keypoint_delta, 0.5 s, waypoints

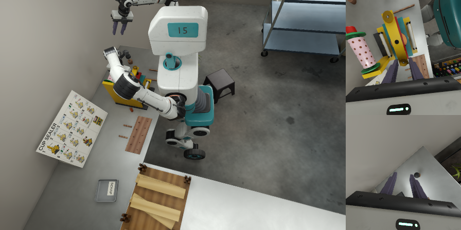R -464 898 1124, -50 86 4, 78 44 45, 46. L -373 953 715, 0 100 0, 91 0 -42, 37. Base. Camera 1209, -8 89 46, 100 9 0

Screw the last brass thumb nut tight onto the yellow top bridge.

R500500500 L500500500467500515535500485 B500500500
